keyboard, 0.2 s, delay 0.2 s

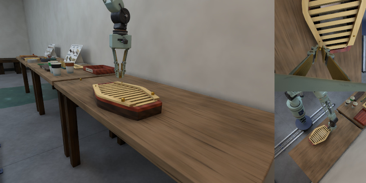R -104 189 1005, 0 100 1, -94 0 -35, 14. Camera 307, 1 29 96, 100 -4 0

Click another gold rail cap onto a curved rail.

> d2 f7 s2 x14
